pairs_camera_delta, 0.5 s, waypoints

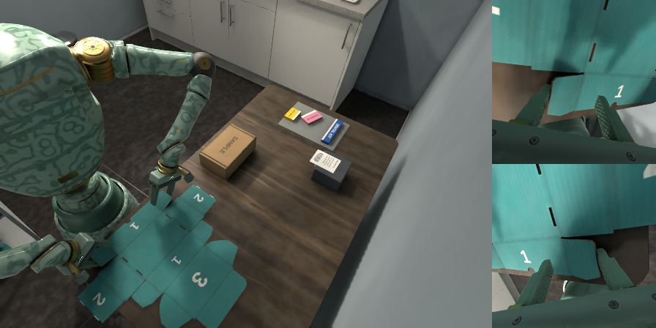R -458 284 915, 23 29 93, -54 83 -13, 62. L -305 122 1045, -30 83 47, -51 28 -81, 63. Base. Camera 945, 4 -61 -79

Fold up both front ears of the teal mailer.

R: position x=+22 y=-38 z=-4 rotation rx=-2.5 ry=-1.6 rz=+1.1 grip=-31 | L: position x=-20 y=+4 z=-39 rotation rx=+2.3 ry=+1.5 rz=-1.1 grip=-33 | base forward=+0 left=+0 turn_left=+0.0
